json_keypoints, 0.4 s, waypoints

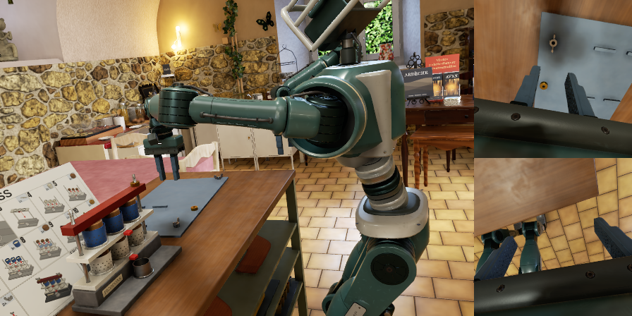R 349 -330 982, 0 0 -100, 0 -100 0, 110. L 542 164 1028, 0 0 -100, 99 13 0, 36. Base. Camera -175 1058 1341, 46 -85 -25, -89 -44 -13
{"right": {"points": [349.5, -329.5, 1101.9, 349.4, -264.6, 981.9, 349.5, -394.6, 981.9]}, "left": {"points": [541.5, 163.6, 1147.7, 569.6, 167.5, 1027.7, 513.6, 160.3, 1027.7]}, "base": [0.0, 0.0, 0.000]}

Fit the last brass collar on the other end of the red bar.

{"right": {"points": [349.4, -329.6, 1102.0, 349.3, -264.5, 982.0, 349.4, -394.5, 982.0]}, "left": {"points": [557.0, 44.8, 1038.2, 584.7, 47.6, 918.1, 528.7, 40.5, 918.3]}, "base": [0.0, -0.1, 0.000]}
